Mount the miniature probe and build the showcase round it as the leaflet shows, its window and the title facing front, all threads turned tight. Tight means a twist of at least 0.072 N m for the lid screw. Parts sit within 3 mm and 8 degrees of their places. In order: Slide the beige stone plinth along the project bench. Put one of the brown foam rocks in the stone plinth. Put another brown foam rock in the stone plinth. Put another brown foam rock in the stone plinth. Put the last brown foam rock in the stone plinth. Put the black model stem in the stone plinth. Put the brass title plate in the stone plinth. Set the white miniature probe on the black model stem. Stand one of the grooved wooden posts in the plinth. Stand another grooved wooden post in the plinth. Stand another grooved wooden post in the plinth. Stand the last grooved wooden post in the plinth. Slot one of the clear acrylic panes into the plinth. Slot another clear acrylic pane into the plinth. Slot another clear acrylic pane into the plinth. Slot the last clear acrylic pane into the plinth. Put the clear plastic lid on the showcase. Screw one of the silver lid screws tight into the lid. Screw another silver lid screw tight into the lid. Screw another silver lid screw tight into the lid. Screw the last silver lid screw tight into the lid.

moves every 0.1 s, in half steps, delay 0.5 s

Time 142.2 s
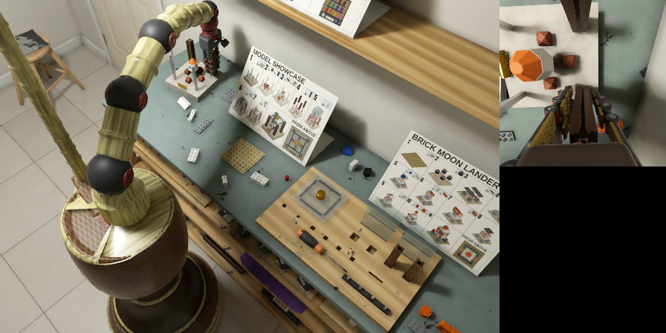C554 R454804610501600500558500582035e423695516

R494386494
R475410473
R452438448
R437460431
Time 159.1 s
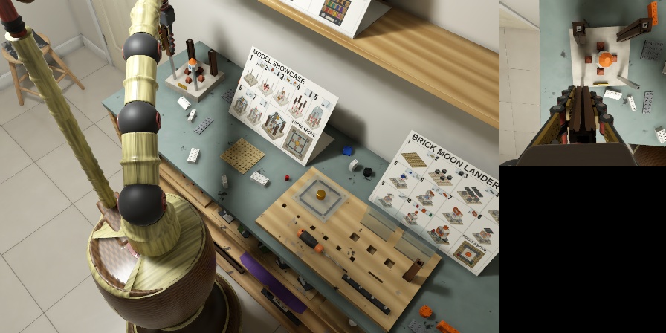C554 R410770602500600500582500442023e415694497

hold
hold
hold
hold
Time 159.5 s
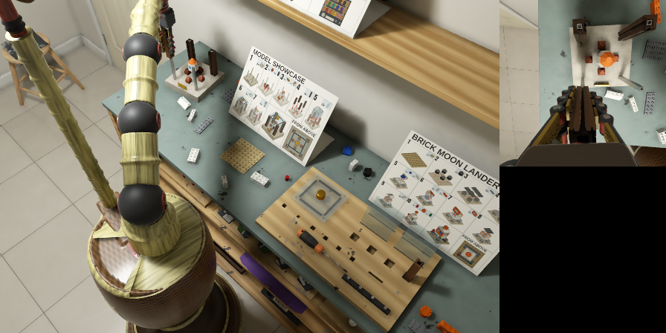C554 R410773603500600500582500442023e415694497

hold
R498496496
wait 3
R500522494
R500550494
R500578496
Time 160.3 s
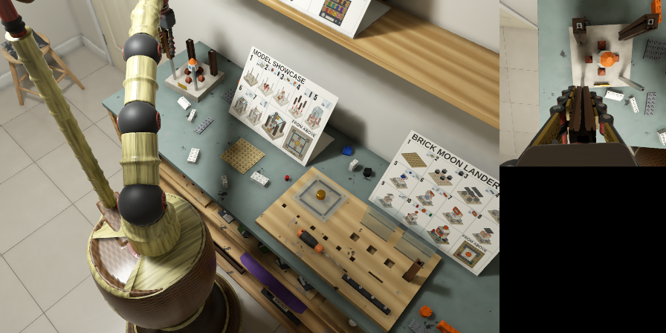C554 R410773603500600500582500442023e415695497

R500584498
R500588496
R500582496
R500570496
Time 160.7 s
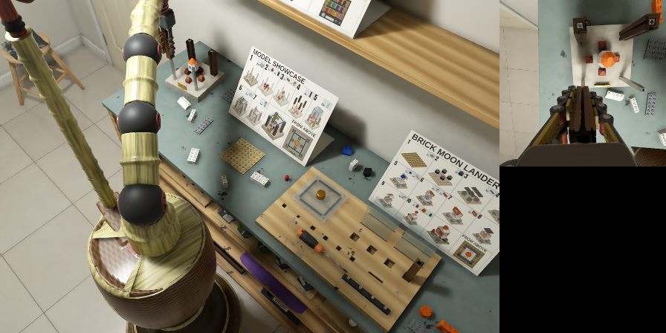C554 R410776603500600500582500442023e415696497

R500552496
R500524496
R500504496
hold
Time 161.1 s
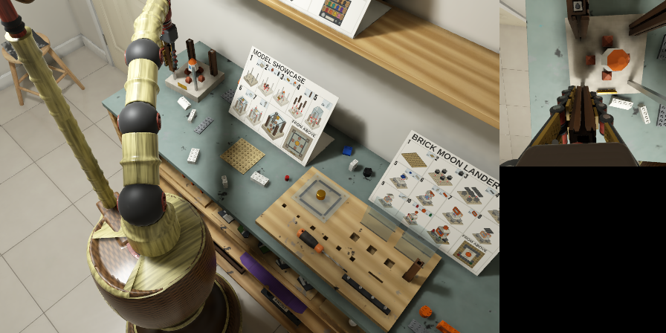C554 R410794603500600500582500442023e415703500

hold
R500502496500500500512
hold
hold
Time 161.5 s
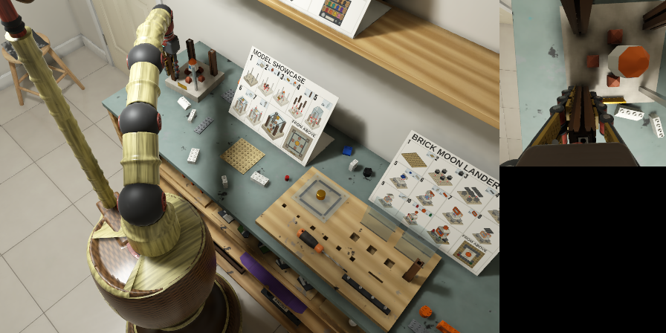C554 R410803603500600500582500442023e415706500

hold
hold
hold
hold
hold
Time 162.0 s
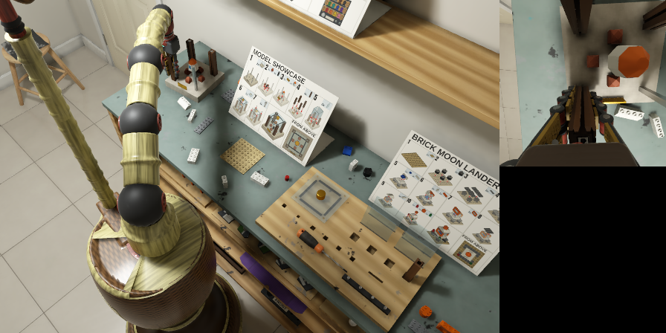C554 R410803603500600500582500442023e415707501

hold
hold
hold
R500478496
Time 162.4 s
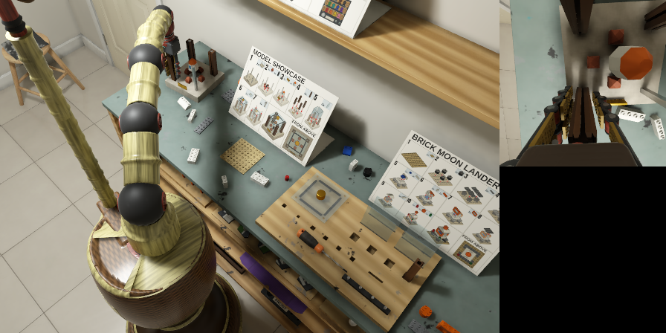C554 R410804603500600500582500442035e415706500

R500456496
R500422496
R498400494500500500505
R498382496
R502380492
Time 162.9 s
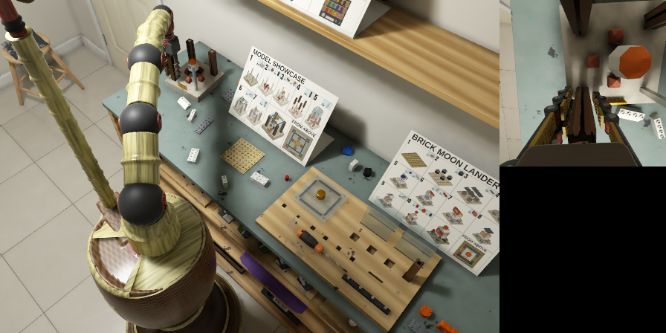C554 R410804603500600499582500442035e415706500

R521392473500506498500
R542412450500512500500
R563436427500514500500
R576458411498514500500
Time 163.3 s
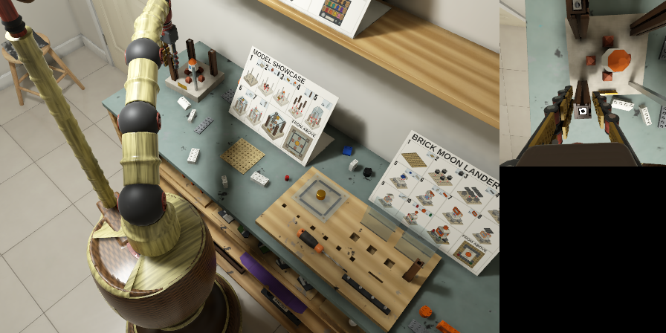C554 R410785603500600500582500442036e415698498

R583474404498516500500
R589480402498518500500
R591484398498520500500
R591488396498520500500
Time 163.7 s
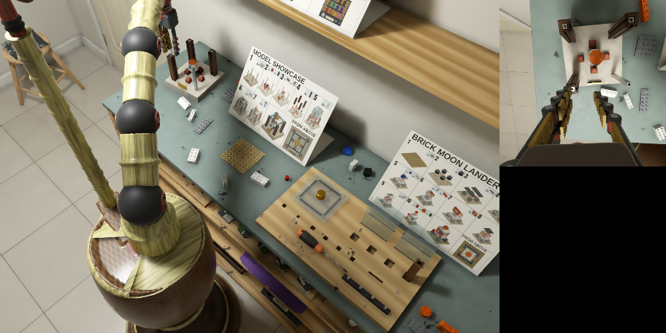C554 R418767594500600501578500437040e419681488

R593488396498520498500
R593490396498520498500
R593492396498520500500
R591494396498522500500
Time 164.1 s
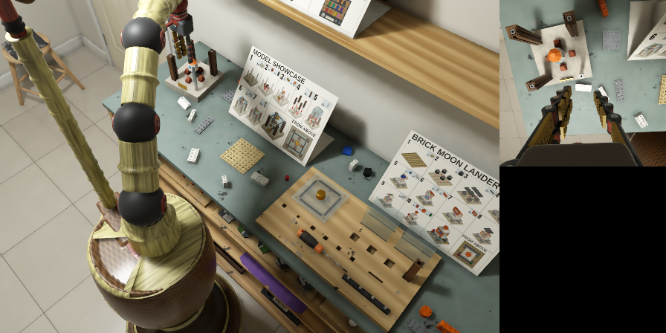C554 R436763574500600501569501428040e427664472

R593492398498522498500
R593494398498522498500
R593494398498522500500
R593496396498524500500
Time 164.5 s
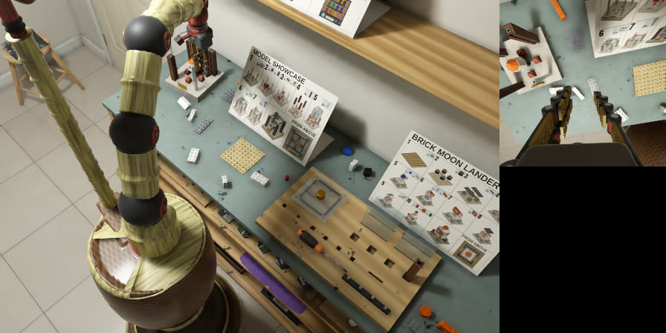C554 R455762553500600501558501418040e433653456

R593496396498524498500
R593496396498524498500
R593496396498524498500
R593498398498524498500
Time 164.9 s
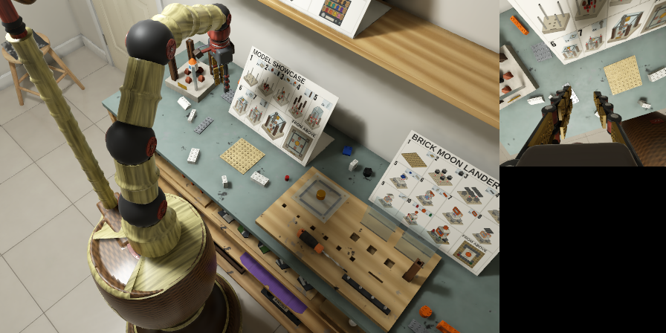C554 R474761532500600501544501410040e439647443

R595500398498524498500
R595498398498524498500
R595498396498524498500
R595498396498524498500
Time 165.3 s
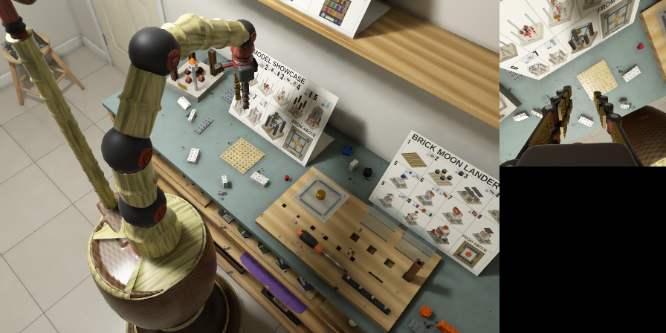C554 R493761511500600501528501404040e443643431

R593500396498524498500
R593500398498524498500
R595500396498524498500
R595502396498524500500
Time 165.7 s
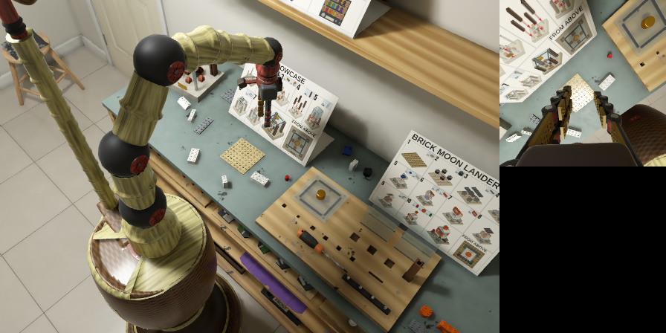C554 R513761490500600501511501401040e447642423

R595502396498524500500
R597502396498524498500
R597502396498522496500
R593504396498522498500
